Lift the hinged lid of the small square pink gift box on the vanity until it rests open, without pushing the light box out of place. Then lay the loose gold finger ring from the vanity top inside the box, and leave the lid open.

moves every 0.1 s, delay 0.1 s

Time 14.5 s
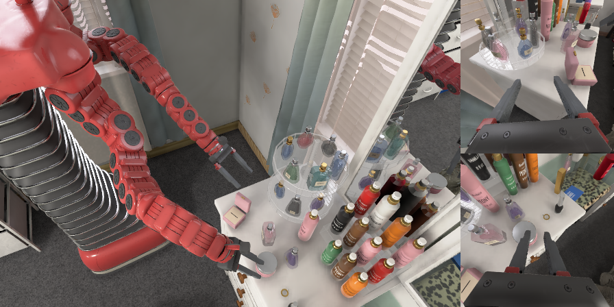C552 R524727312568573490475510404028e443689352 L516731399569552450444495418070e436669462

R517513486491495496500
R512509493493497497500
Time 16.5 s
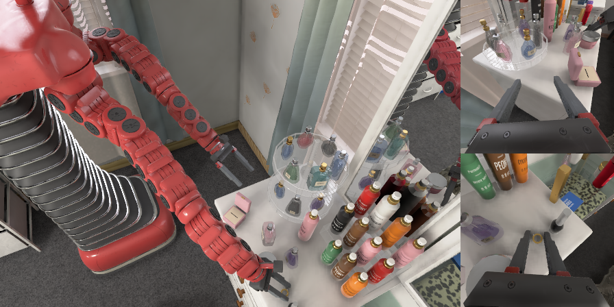C552 R543743305564574480470500405028e465678353 L516731400569552450444495417070e436669462

R498499500 L499498500
hold
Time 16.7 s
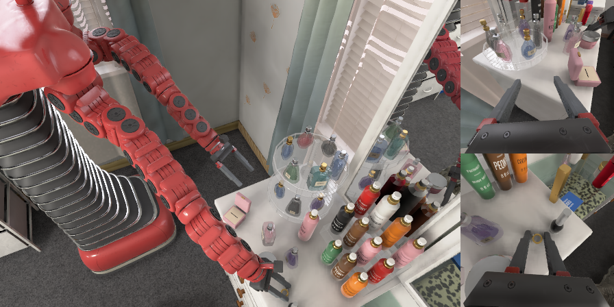C552 R543743305564574480470500405028e465678353 L516731400569552450444495417070e436669462

hold
hold
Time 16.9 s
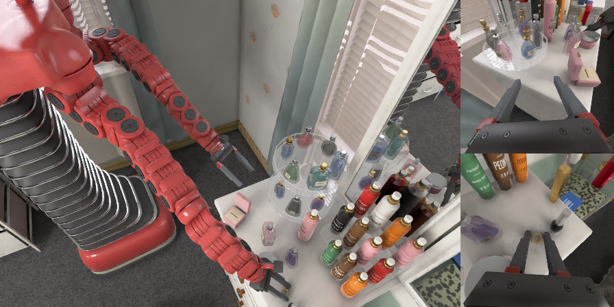C552 R543743305564574480470500405028e465677352 L516731400569552450444495417070e436669462

R497499501500500500488
hold
hold
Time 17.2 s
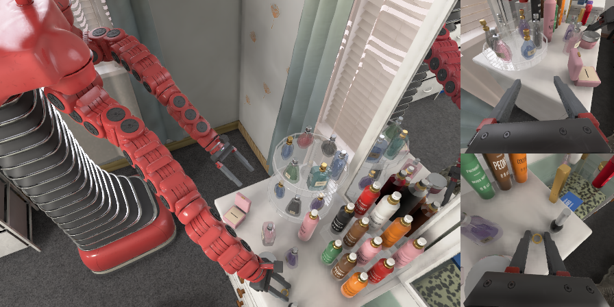C552 R543743305564574480470500405028e465677352 L516731400569552450444495417070e436669462

R498499501
hold
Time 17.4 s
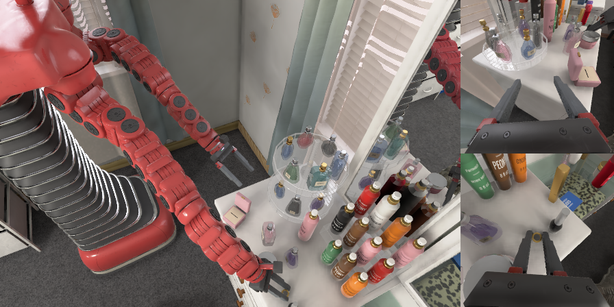C552 R543743304564574480470500405022e465678352 L516731400569552450444495417070e436669462

hold
R497496502500500500492 L499499500
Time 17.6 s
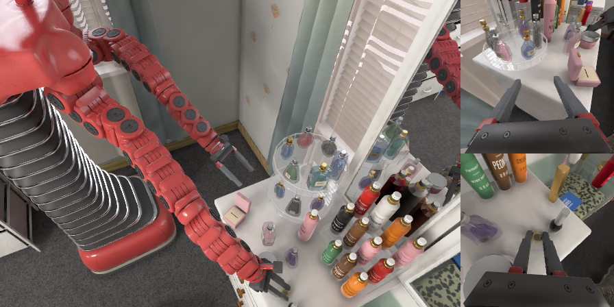C552 R543743304564574480470500405022e465678352 L516731400569552450444495417070e436669462

R495491503
R492485504
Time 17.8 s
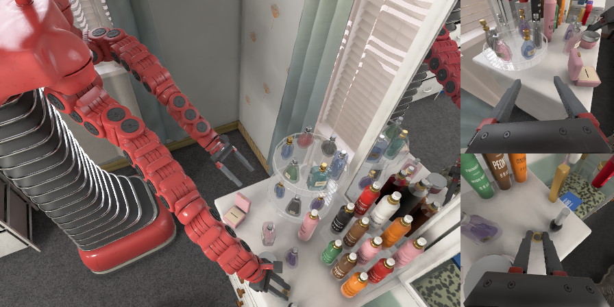C552 R543743305564574480470500405022e465677353 L516731400569552450444495417070e436669462

R490481504e499491511
R491482504e500490509 L498498501
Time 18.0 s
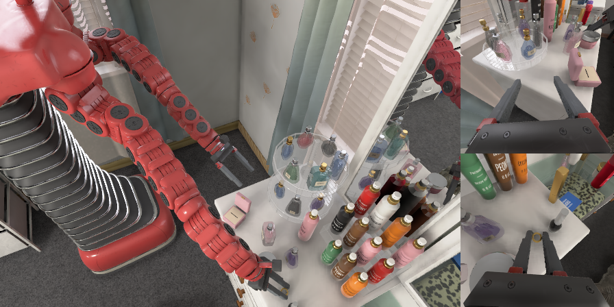C552 R542741305564574480470500405022e465678354 L516731400569552450444495417070e436669462

R495487502500500500500e501492503
hold
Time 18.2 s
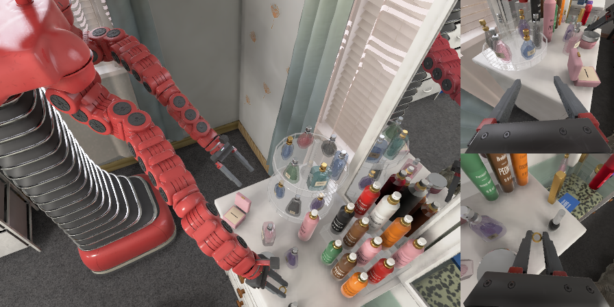C552 R540738306564574480470500405022e465676357 L516731400569552450444495417070e436669462

R498497501 L499498500
hold
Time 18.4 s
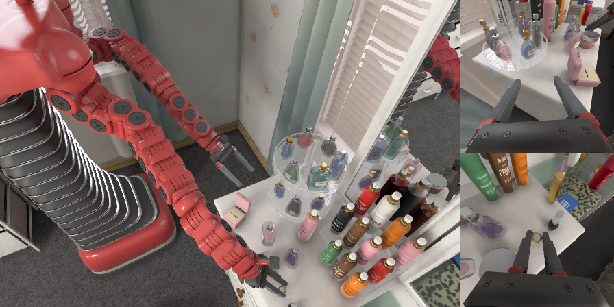C552 R540738305564574480470500405022e464676357 L516731400569552450444495417070e436669462

hold
R496493504500499500500
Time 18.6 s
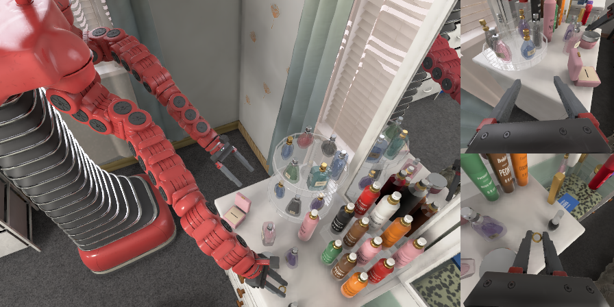C552 R540738306564574480470500405022e464676357 L516731399569552450444495417070e436669462

R492486507500497500500
R485476515500493500500
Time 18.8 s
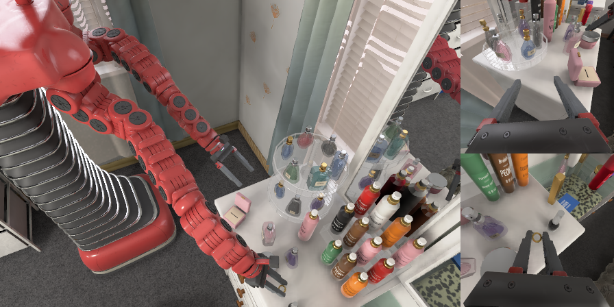C552 R540737306564574480471500404022e464676357 L516731399569552450444495417070e436669462

R478469523501489500500 L498498501
R472470536501484500500
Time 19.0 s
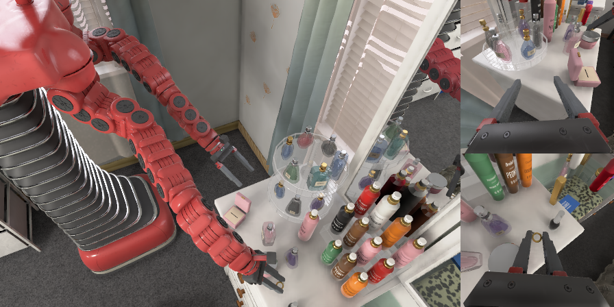C552 R538733308565574483474500403022e462676359 L516731399569552450444495417070e436669462

R469478546501481500500
R471487550500480500500e456518503
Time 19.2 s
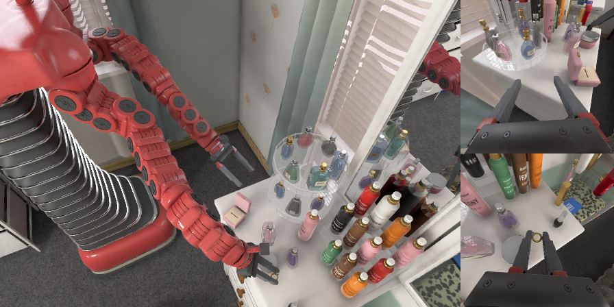C552 R533728314566574488482500402022e457678360 L516731399569552450444495417070e436669462

R474494550500480500500e454522493
R475499551500480500500e452525484
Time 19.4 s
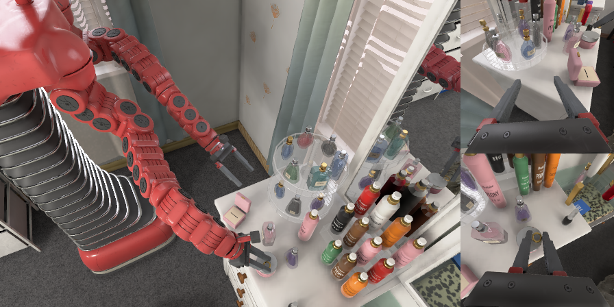C552 R528726322567574495493499400022e450681362 L516731399569552450444495417070e436669462

R472505556502479500500e452526480
R469507560502479500500e455528481 Le502501500
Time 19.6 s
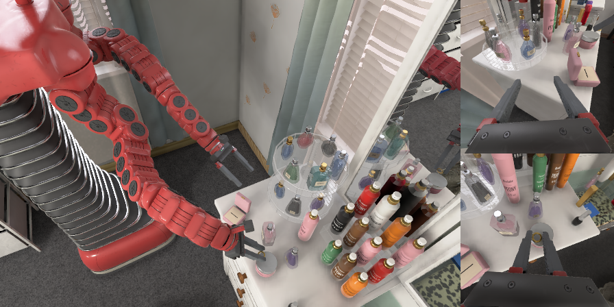C552 R524726330567574501504498400022e442684360 L516731399569552450444495417070e436669462

R468507562503478500500e462528485 Le502501500
R467505561502478500500e469524490 Le502501500
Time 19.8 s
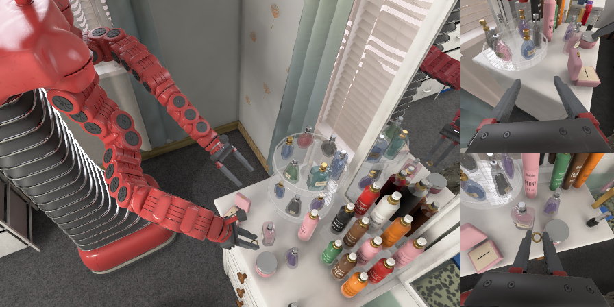C552 R520728340566575509515498401022e433689356 L516731400569552450444495417070e436669462

R467504560502478500500 L499498500
R470505555502479499500
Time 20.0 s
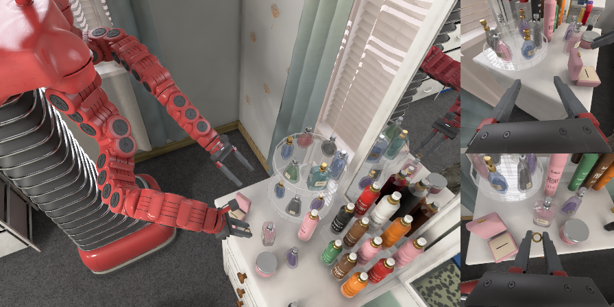C552 R514729350564575517527499404022e427693355 L516731400569552450444495417070e436669462

R474509549502481499500
R479513537502486500500 L499499500
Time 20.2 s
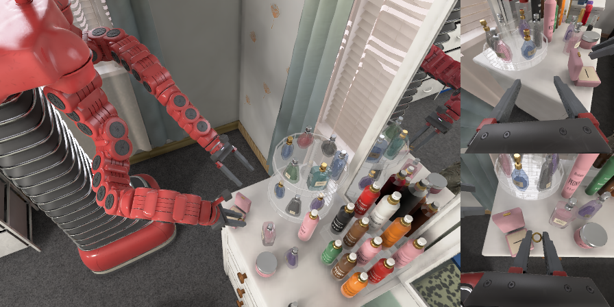C552 R510730359562575525538499408022e423695355 L516731400569552450444495417070e436669462

R487514523501491500500
R493512510
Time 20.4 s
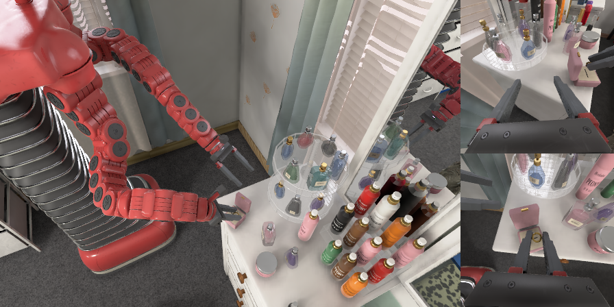C552 R506733365560574530545500411022e420698355 L516731400569552450444495417070e436669462

R497509503
R498505501
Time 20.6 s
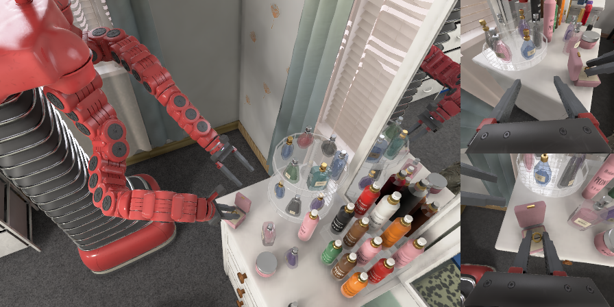C552 R506735367559574532548500412022e419699356 L516731400569552450444495417070e437669462

hold
L498498500
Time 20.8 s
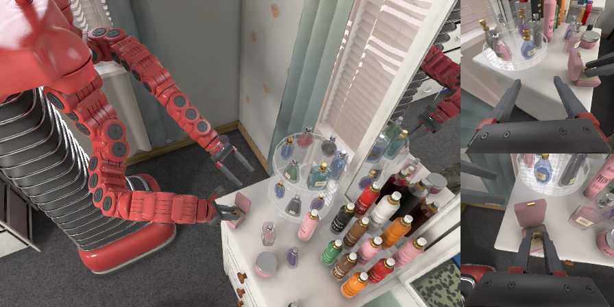C552 R506736367559574532548500412022e419700356 L516731400569552450444495417070e437669462

hold
R499499500
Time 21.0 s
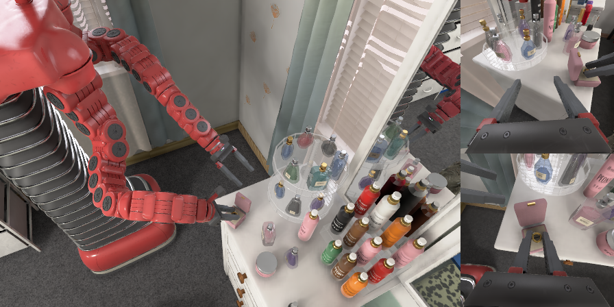C552 R505736367559574532548500412022e419700356 L516731400569552450444495417070e437669462

hold
R499499500500500500514
hold
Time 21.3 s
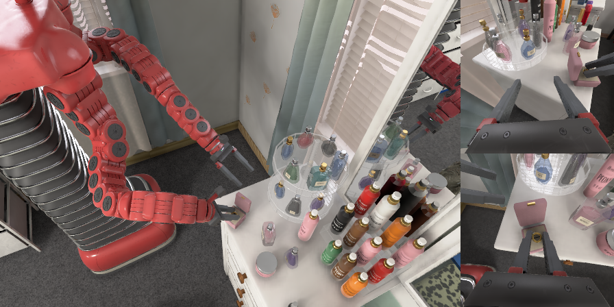C552 R506736367559574532548500412022e419700356 L516731399569552450444495417070e436669462

hold
hold
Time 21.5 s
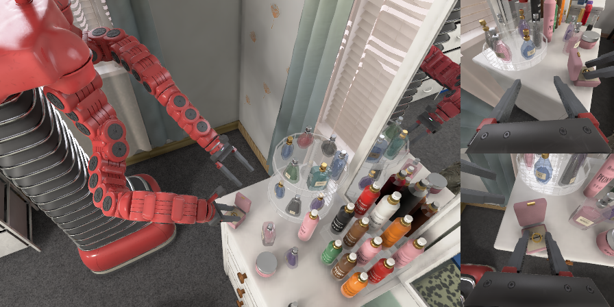C552 R506736367559574532548500412036e419700356 L516731399569552450444495417070e436669462

hold
R498497501
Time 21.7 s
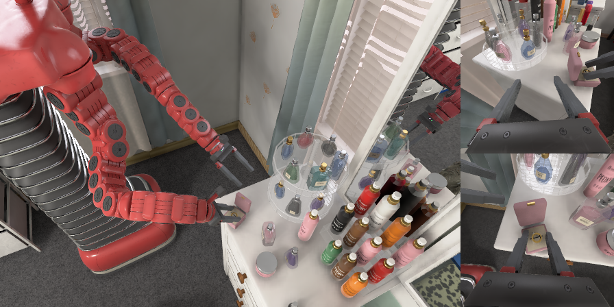C552 R506736367559574532548500412036e419700356 L516731399569552450444495417070e436669462

R498494500
R495487499
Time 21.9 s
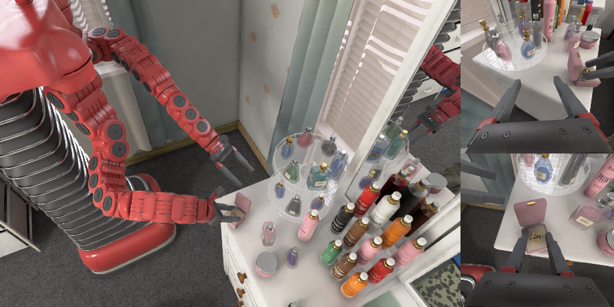C552 R505736367559574532548500412036e419700356 L516731399569552450444495417070e436669462

R493479497
R486469493
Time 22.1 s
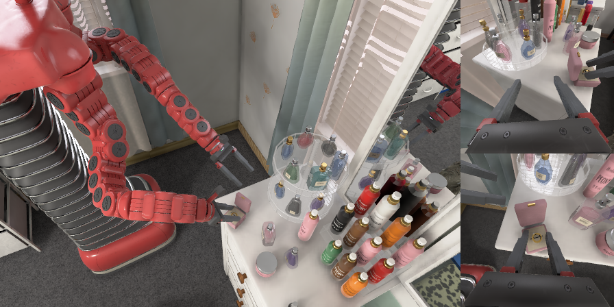C552 R505735367559574532548500412036e419699356 L516731399569552450444495417070e436669462

R479460489
R474455486e485477482 Le501501499
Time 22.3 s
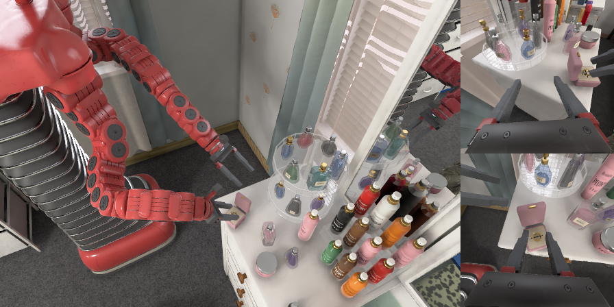C552 R503731366559575532548500412036e418697355 L516731399569552450444495417070e436669462

R471454485
R474462487
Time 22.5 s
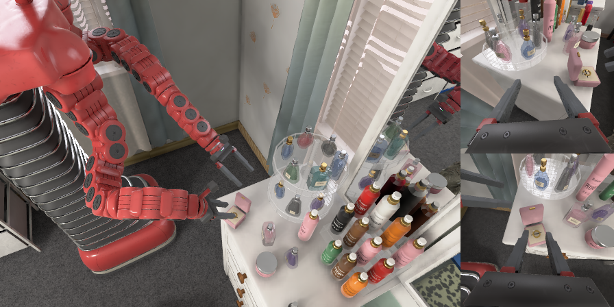C552 R500724363559574531547500412036e415693352 L516731399569552450444495417070e436669462

R481470490
R488482495
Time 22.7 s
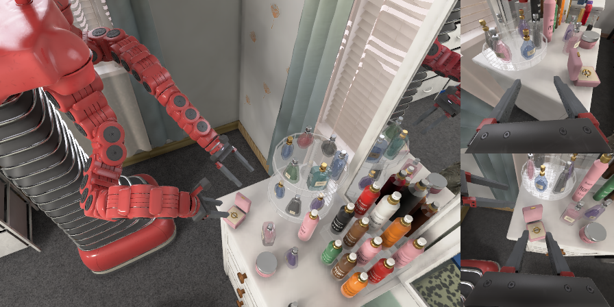C552 R495717361559574531547500412036e412689349 L516731399569552450444495417070e436669462

R494491498 L499499501
hold
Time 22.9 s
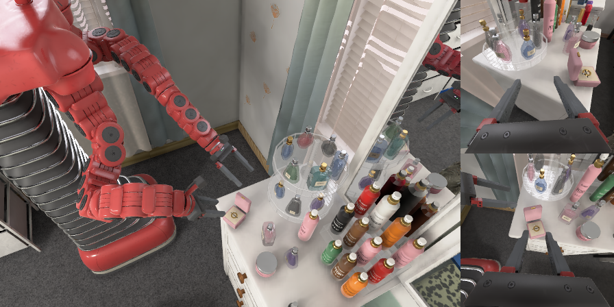C552 R493713360559574531547500412036e410687347 L516731400569552450444495417070e436669462

hold
hold
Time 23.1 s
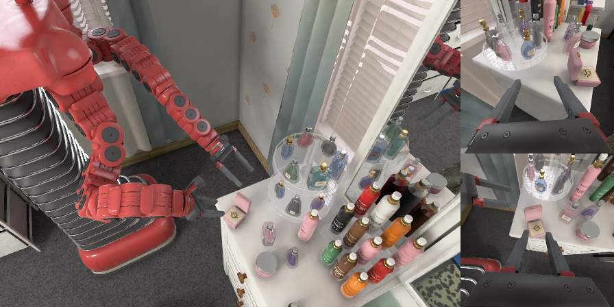C552 R492713360559574532548500412036e410686347 L516731400569552450444495417070e436670462

hold
hold
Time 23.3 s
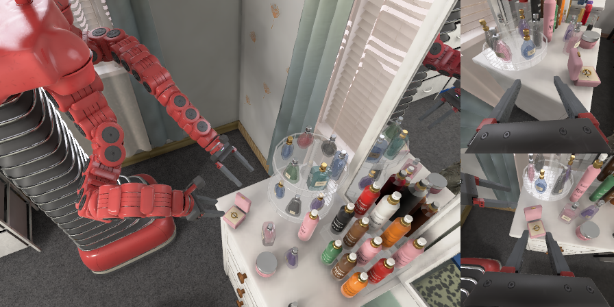C552 R492713360559574532548500412036e410686347 L516731400569552450444495417070e436670462

hold
hold
